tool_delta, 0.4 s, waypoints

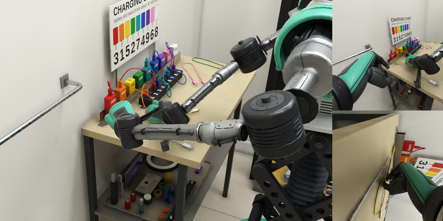R 12 733 1205, 29 60 75, -93 -2 37, 0, tips 14 38 124, 15 60 126, 6 43 71, -10 40 63, -21 40 57. L -68 581 936, 20 78 60, 54 42 -73, 15, tips 15 -26 124, 15 -68 125, 6 -43 74, -10 -40 66, -21 -39 59. Base. Camera 744, 2 50 87, 100 -4 0

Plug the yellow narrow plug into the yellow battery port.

R490499494501500499500t503522491i505472488m500500495r500500496l500501497 L500499500500500500501t500500500i499500500m500500499r500500500l501500499 B500500500
